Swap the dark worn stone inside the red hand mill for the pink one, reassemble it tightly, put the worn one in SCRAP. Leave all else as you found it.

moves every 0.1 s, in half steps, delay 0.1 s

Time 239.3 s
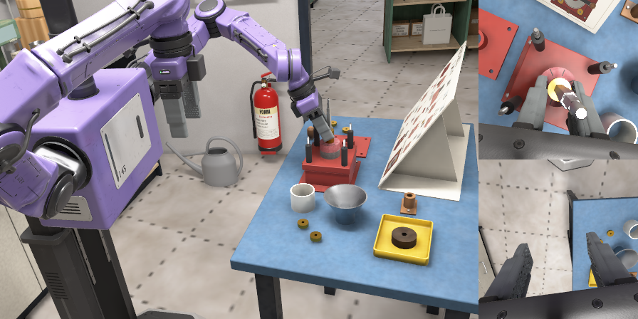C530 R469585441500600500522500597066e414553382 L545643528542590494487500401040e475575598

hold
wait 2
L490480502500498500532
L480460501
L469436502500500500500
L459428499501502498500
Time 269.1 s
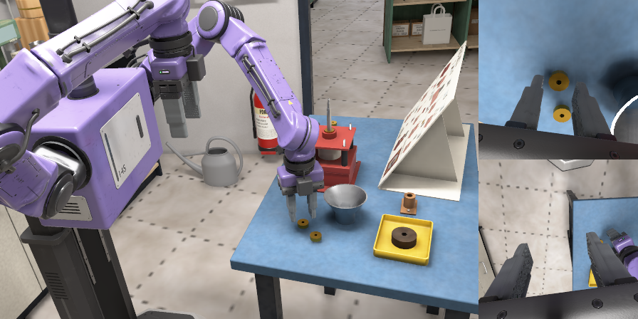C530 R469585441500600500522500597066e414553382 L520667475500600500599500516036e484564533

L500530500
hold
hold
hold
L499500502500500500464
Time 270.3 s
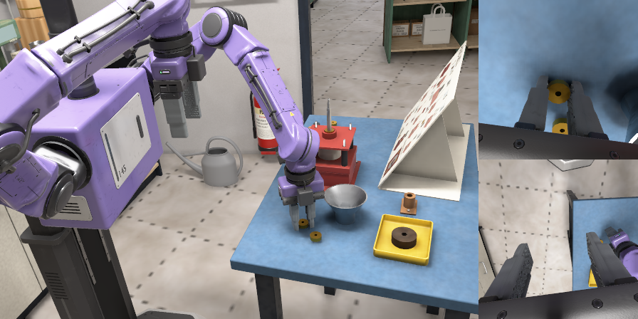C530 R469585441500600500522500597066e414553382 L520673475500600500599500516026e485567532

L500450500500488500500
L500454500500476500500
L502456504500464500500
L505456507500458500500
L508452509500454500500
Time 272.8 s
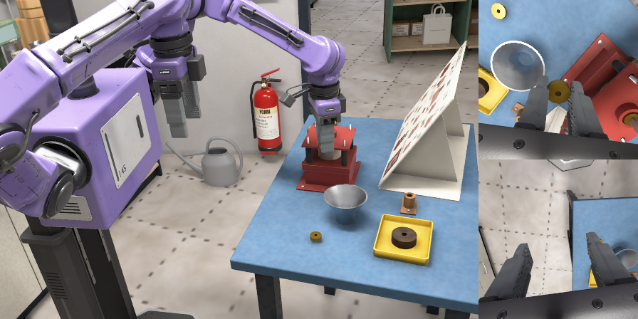C530 R469585441500600500522500597066e414553382 L538633497501600500485500599026e470548536

L529482536500454500500
L529486536500452500500
L529488536500454500500
L531490535500454500500
L531494538500454500500
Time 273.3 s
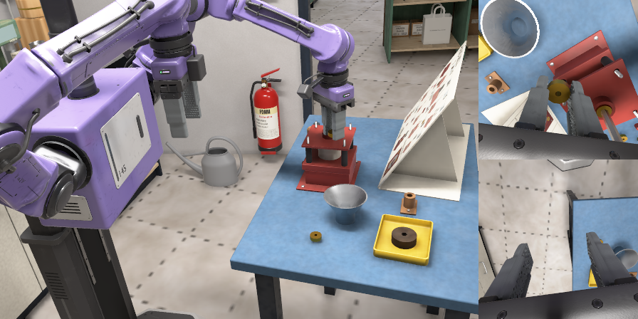C530 R469585441500600500522500597066e414553382 L545630504501600500452500588026e471549536

L532500536500454500500
L529508536500454500500
L525516529500456500500
L518524521501462498500
L509532511501474498500
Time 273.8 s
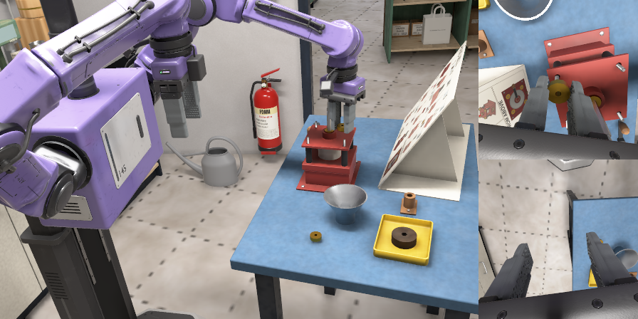C530 R469585441500600500522500597066e414553382 L551631512500600500425500566026e474551536

L503534505501486498500
L502524501500494500500
L499512502
hold
hold
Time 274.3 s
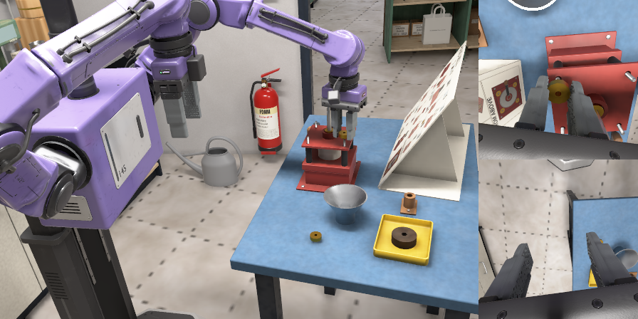C530 R469585441500600500522500597066e414553382 L552636513500600500419500559026e476553535

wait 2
L501502498
L501504498
L498508499
L498510499
L499512502
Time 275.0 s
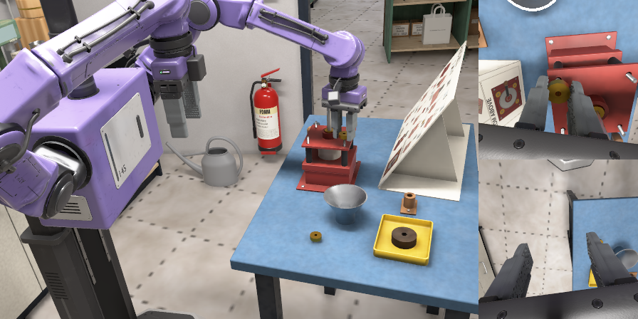C530 R469585441500600500522500597066e414553382 L552637513500600500419500559026e476554535

L500512500
L500516500
L502502501500500500500
hold
hold
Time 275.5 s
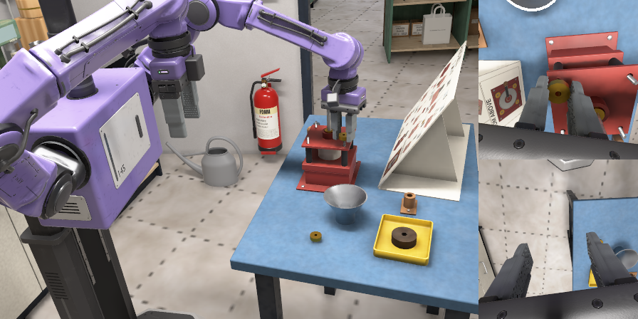C530 R469585441500600500522500597066e414553382 L552637513501600500419501559026e476554535

hold
hold
L498498499
hold
hold
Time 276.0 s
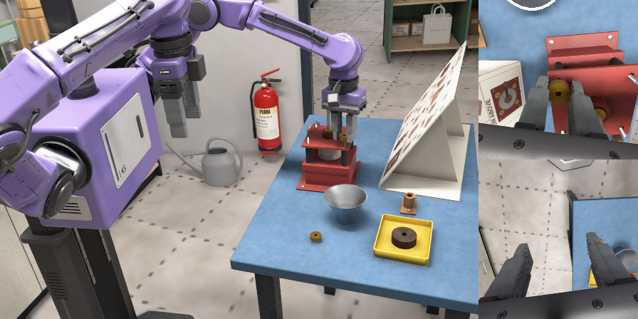C530 R469585441500600500522500597066e414553382 L552638513501600500419501559026e476554535

hold
L500500500
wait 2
L499500502
L497500503
L496500502
hold
L496500499500500503500
hold
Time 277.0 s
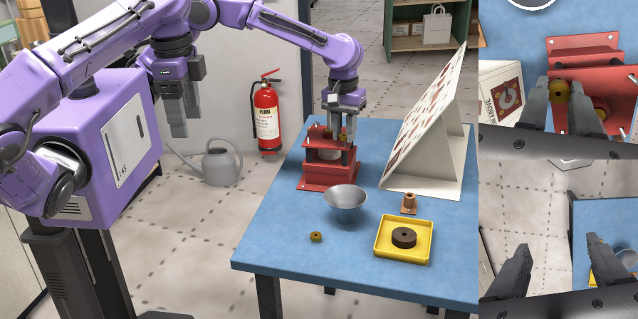C530 R469585441500600500522500597066e414553382 L552638513501600500419501559026e475553535

L495500496
hold
L498500496
hold
L500500497
L500500497500500500500
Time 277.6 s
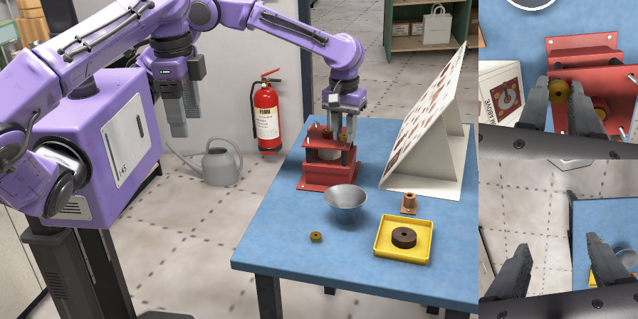C530 R469585441500600500522500598066e414553382 L552638513500600500419500559026e476554535

L501500498
L500500500
L497500500
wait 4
L498502499
L498504499
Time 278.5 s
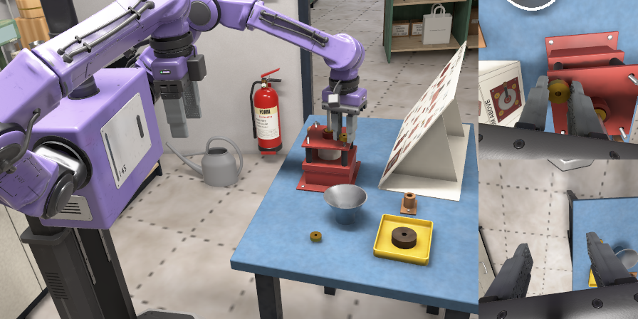C530 R469585441500600500522500597066e414553382 L552638513501600501419500559026e476554535

L498508499
L498510499
L497512500
L497512500
L497514500
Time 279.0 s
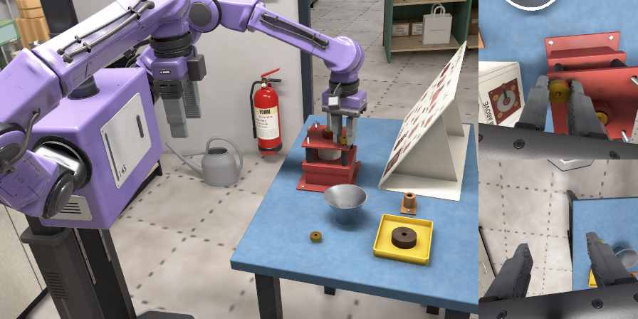C530 R469585441500600500522500597066e414553382 L552640513501600501419500559026e476555534

L498514499
L498514499
L497516497
L498500499
hold
